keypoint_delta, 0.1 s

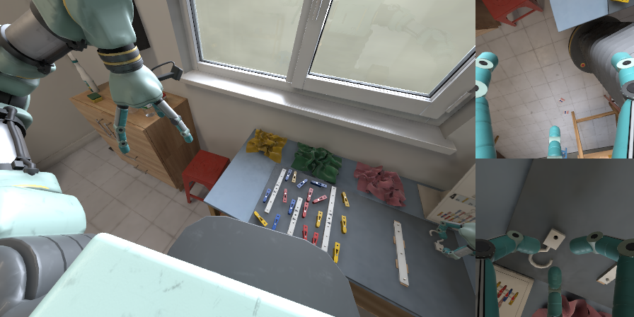R 747 632 126, 3 100 1, -88 2 47, 40, tips 0 -28 133, 24 14 132, -24 14 132. L -199 259 308, 0 100 0, 96 0 -28, 142, tips 0 82 147, 71 -41 147, -71 -41 147. Base. Camera 679, 0 76 65, 100 0 0

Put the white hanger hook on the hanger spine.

R499509502496500502504500497t500500500i500500500m501500500 L500500500 B500500500
